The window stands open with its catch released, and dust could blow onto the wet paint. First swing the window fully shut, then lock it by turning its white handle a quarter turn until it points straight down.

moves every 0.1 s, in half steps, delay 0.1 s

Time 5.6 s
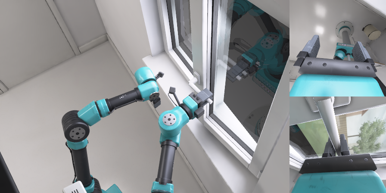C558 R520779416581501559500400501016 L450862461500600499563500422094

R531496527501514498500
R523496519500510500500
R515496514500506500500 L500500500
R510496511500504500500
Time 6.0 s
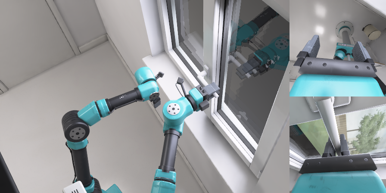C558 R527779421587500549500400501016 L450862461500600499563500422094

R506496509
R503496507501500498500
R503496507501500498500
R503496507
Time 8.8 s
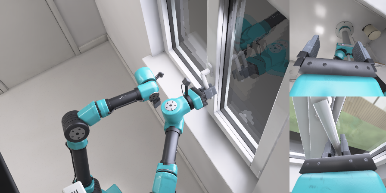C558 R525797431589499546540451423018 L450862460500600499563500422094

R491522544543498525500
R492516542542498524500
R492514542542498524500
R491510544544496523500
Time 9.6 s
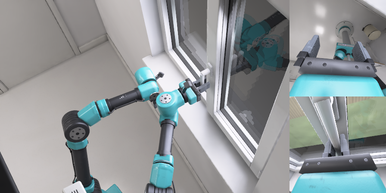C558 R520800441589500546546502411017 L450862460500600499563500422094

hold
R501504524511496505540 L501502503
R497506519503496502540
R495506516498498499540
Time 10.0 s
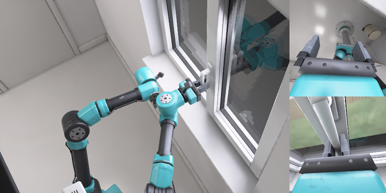C558 R519800442589500546546504412025 L450862461500600499563500422094

R496504502498498499540
R493502496503498499540 L500500500
R476500485503500499540
R455502478500500500536
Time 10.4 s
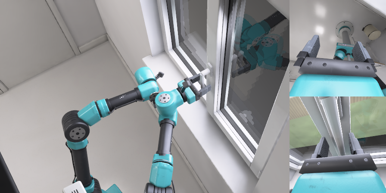C558 R518801442588500547547502412062 L450862461500600499563500422094

R429500462
R408502451 L500500500
R401500447
R403500448 L501500498
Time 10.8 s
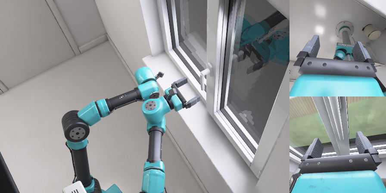C558 R501801434588499547547502412094 L450862461500600499563500422094

R424500459
R447500471
R474502488
hold
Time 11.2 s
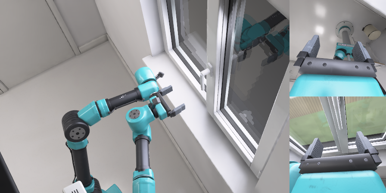C558 R487801426588500547547502412094 L450862461500600499563500422094

hold
hold
hold
hold
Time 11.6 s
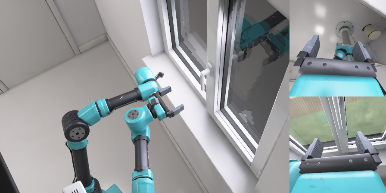C558 R486801426588500547547502412094 L450862461500600499563500422094

R500500500
hold
hold
hold
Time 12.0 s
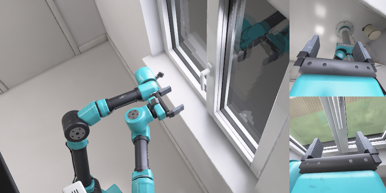C558 R486801426588500547547502412094 L450862461500600499563500422094

hold
hold
hold
hold
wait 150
done
